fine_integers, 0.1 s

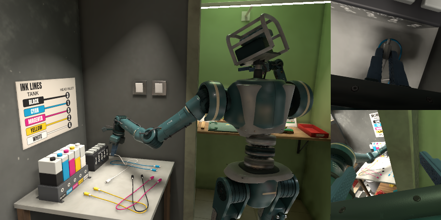R 355 -125 564, -2 99 -14, 100 2 0, 110. L 412 662 69, 10 24 -97, 92 -39 0, 12. Base. Camera -905 600 570, 97 -18 -18, -19 -98 1
35531,-12510,56379,-12981,-13264,-11234,11000,41215,66222,6919,-24803,-16447,-3262,1236,0,0,0

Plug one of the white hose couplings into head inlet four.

35476,-12470,56410,-12970,-13271,-11229,11000,42240,67054,5408,-24876,-16299,-3299,0,2,0,0
